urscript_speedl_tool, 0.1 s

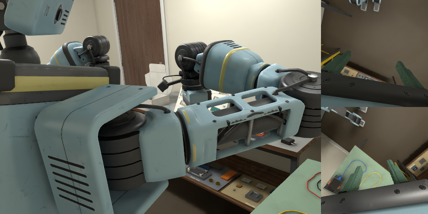R 77 285 699, 0 100 1, -10 -1 99, 60. L -221 247 907, 0 100 0, -85 0 53, 110. Base. Camera 613, -2 29 96, 100 9 0

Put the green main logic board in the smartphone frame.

speedl(in_tool([0.000, 0.000, 0.000, 0.00, 0.00, 0.00]), a=5) # right
rq_move(115) # right
speedl(in_tool([0.000, 0.000, 0.000, 0.00, 0.00, 0.00]), a=5) # left
rq_move(0) # left
set_base([0.151, 0.087, 0.00])
